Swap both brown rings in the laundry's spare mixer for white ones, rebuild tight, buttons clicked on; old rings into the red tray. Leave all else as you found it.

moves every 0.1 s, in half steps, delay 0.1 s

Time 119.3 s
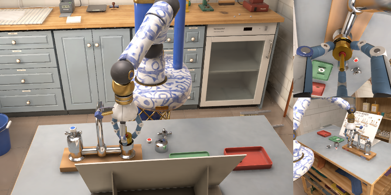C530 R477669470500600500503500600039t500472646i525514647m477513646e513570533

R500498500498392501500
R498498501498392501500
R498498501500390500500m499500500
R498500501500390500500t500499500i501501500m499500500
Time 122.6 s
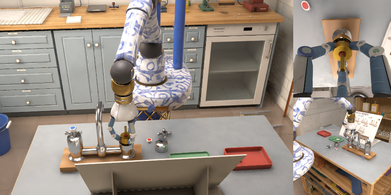C530 R477668470500600500445500416036t500474646i523513646m478513646e495565538

R500500500500598500500
R500500500500600500500
R500500500499600498500t500507498i491496497m507495497
R500500500499600498500m508495497
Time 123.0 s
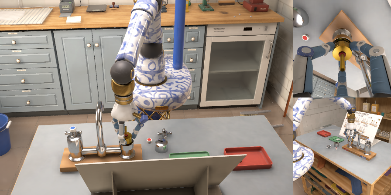C530 R477669470500600500402500478036t500474646i523513646m478513646e500566537

R500500500500600500500t500508498i490495497
R502502499500600500500i491496497
R503502501502600499500t500506498i492496497m507495498
R501502502502600499500t500504498i494497497m505496498
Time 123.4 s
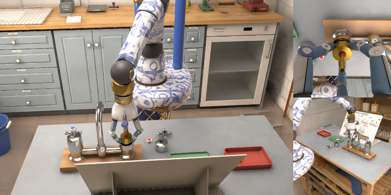C530 R477668470500600500415500552035t500475646i522513646m478513646e505567536

R500502500500600500500t500503499i495498498m503497499
R502502499500600500500t500502499i496499499m502498499
R502502499502600499500t500504499i494498499m504497499
R501502502502598499500t500506498i492497498m505495498
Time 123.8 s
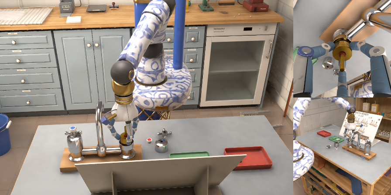C530 R477668470500600500475500597037t500474646i523513646m478514646e511569534

R501502502500576500500t500503499i496498499m503497499
R503502501500534500500t500499500i500500499m500501500
R502502499500482500500i501501500m499501500
R500502500500432500500t500499500i501502500m498501500
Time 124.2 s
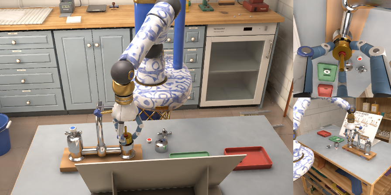C530 R477668470500600500528500596037t500473646i524512646m478513646e515571533

R500500500500402500500t500498500i502501500m497501500
R498498501498394501500t500498500m498501500
R498498501498394501500t500498500i502500500m498501500
R500498500500394500500i501500500
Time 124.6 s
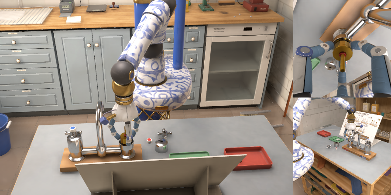C530 R477669470500600500473500596042t500471647i526515647m476514646e510569534

R500498500500394500500t500499500i500501500m499501500
R500500500498394501500t500499500i500501500
R500498500498394501500m499500500
R498498501501394502500
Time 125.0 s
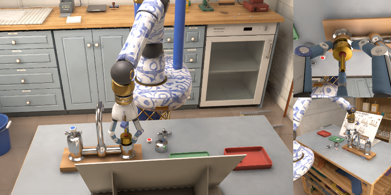C530 R477669470500600500407500538045t500470647i527515646m474516646e504567536

R498500501500394500500
R500500500500394500500
R500498500498394501500
R499498498498394501500
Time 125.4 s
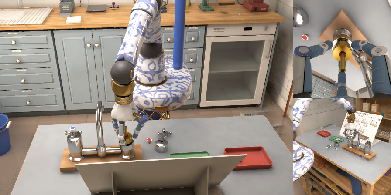C530 R477669470500600500409500458045t500469647i527515646m474515646e499565537

R498500501500396500500
R498500501501396502500
R500500500501394502500
R500500500500394500500
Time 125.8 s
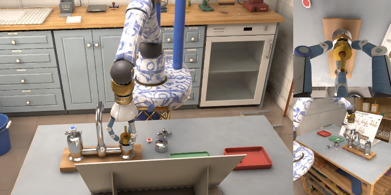C530 R477669470500600500468500405045t500469647i527515646m473515646e493565539

R498500501500416500500t500505500i496498500m504498500
R498498501500454500500t500508498i490494497m510495497
R500498500500484500500t500502500i499499500m501500500
R502500499500496500500t500504499i495497498m504498499
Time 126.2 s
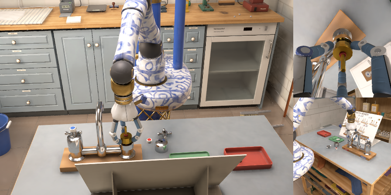C530 R477669470500600500527500404039t500473646i524514646m477514646e489565539

Rt500508497i489494495m510495496
Rt500513495i484490493m516491493
hold
R500498500500524500500t500509497i489493496m511494496
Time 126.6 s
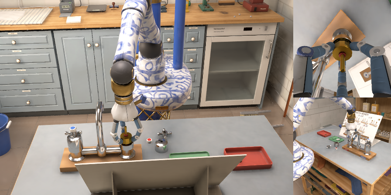C530 R477669470500600500529500404035t500474646i523513646m478513645e489565539

R500498500500568500500m510494496
R501500502500598500500t500508497i489495496m509494496
R501500502499608498500t500509497
R500500500501610497500i488494495m510493495
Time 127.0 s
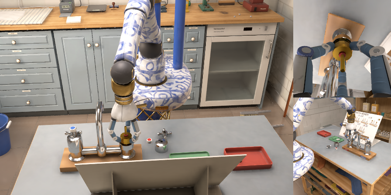C530 R477669470500600500486500401035t500474646i523513646m478513645e492565539

R500500500502608499500t500510496i487493494m512492494
R502500499500608500500
R502500499500608500500m512493495
R500500500500608500500
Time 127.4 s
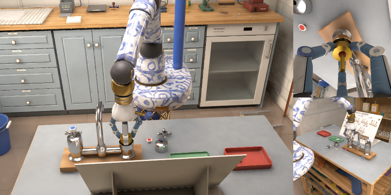C530 R477669470500600500412500453035t500475646i522513646m478513645e498565538

R500500500500608500500t500511496i486492494m513492494
R500500500499606498500
R500500500499608498500
R502500499502610499500
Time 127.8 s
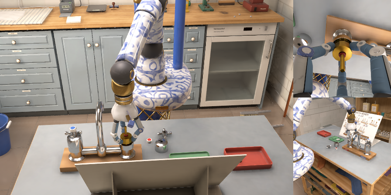C530 R477669470500600500403500523035t500475646i522513646m478513645e503566536

R502500499502608499500
R500500500500608500500
R501500502500608500500
R502502499502608499500t500510496i487493495m512492495
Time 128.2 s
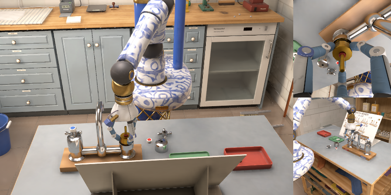C530 R477669470500600500461500592035t500475646i522513646m478513645e509568535

R502502499502608499500
R501500502500582500500t500505498i493497498m506496498
R501502502500538500500t500499500i499500500m500499500
R500502500500484500500i501501500m499501500
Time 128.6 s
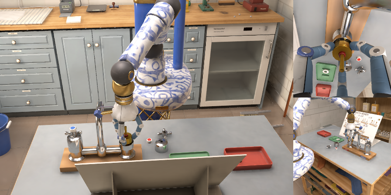C530 R477669470500600500527500596036t500474646i523513646m478513645e515571533

R500500500500434500500t500499500i501501500m498501500
R500500500500404500500t500499500i502501500m498502500
R500498500498396501500t500499500
R500498500498396501500
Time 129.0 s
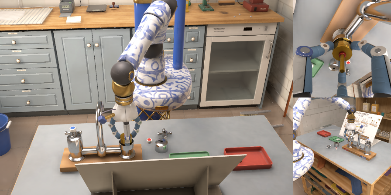C530 R477669470500600500485500599040t500472646i525515646m476514646e512570534

R498500501500398500500
R500500500500398500500
R500498500498398501500t500499500
R500498500498396501500t500498500m499500500
